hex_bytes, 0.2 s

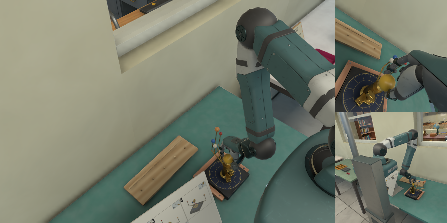R 203 912 578, 0 100 0, -42 0 91, 14, tips 2 25 125, 28 66 125, 7 44 71. Base. Camera 1062, -3 74 67, 100 3 0

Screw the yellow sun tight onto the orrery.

800800800800800800F8483A7F87FA7CA814801800800800800800800
